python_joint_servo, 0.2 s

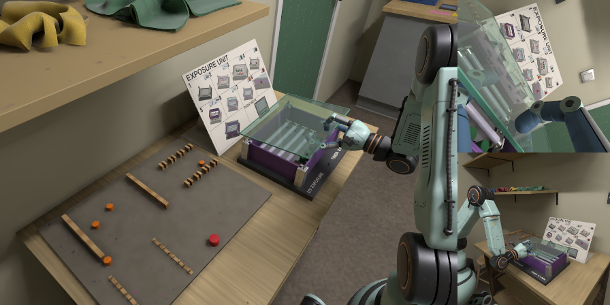R joints 70 33 131 -67 -96 68, 331 -352 172, 100 -1 2, -2 -80 61, 71, tips 0 -58 146, -11 -6 110, -57 18 145. Torso joints 171. Base. Camera 116 413 690, 44 -61 -66, -80 -60 2
arm.servo_j([1.225, 0.572, 2.279, -1.169, -1.674, 1.195])
arm.gripper.move(0.071)
arm.move_thumb(0.000, -0.058, 0.146)
arm.move_index(-0.011, -0.006, 0.110)
arm.move_middle(-0.057, 0.018, 0.145)
torso.move(0.171)
base.move(0.000, 0.000, 0.000)

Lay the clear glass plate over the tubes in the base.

arm.servo_j([1.223, 0.601, 2.275, -1.165, -1.699, 1.169])
arm.gripper.move(0.068)
arm.move_thumb(0.000, -0.052, 0.146)
arm.move_index(-0.019, -0.010, 0.097)
arm.move_middle(-0.044, 0.026, 0.146)
